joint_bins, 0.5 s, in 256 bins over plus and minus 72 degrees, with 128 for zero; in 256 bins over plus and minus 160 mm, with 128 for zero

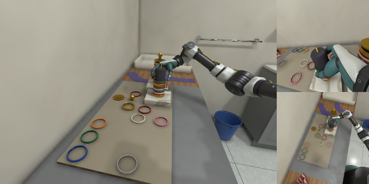R joints 57 67 59 103 -81 5, 549 -566 159, 22 75 -62, 97 -20 10, 71, tips 15 4 124, 24 90 126, 6 90 125, -10 40 65, -21 39 58. Torso joints 177. Base. Camera 577 180 438, 11 -88 -45, -99 -14 2

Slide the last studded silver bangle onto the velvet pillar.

145 124 119 116 116 127 204 128 128 128 128 128 128 128 128 128 128 128 129 128 128 128 128 128 128 128
